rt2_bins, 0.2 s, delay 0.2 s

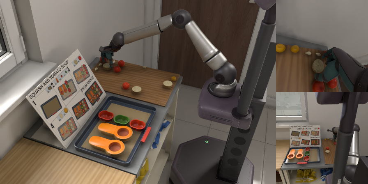R 748 -49 54, 0 0 -100, 86 -51 0, 42, tips 15 8 125, 15 86 125, 6 43 74, -10 40 67, -21 39 60. Base. Camera 33 1331 1080, 27 -73 -63, -93 -36 1

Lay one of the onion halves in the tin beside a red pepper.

0 128 128 127 128 128 128 144 128 128 128 128 128 128 128 128 128 128 128 128 128 128 128 128 128 128
